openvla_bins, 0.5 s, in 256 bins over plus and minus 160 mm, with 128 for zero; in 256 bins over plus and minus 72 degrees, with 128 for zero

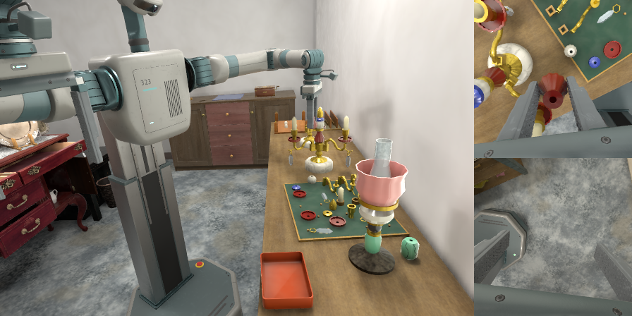R -284 19 430, 9 92 37, -61 34 -72, 128. L 316 -144 1187, 9 93 37, -48 36 -80, 42. Base. Camera 594, -9 -92 -37

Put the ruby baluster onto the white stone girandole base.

128 128 128 128 128 128 255 142 58 185 128 127 127 64 128 128 128
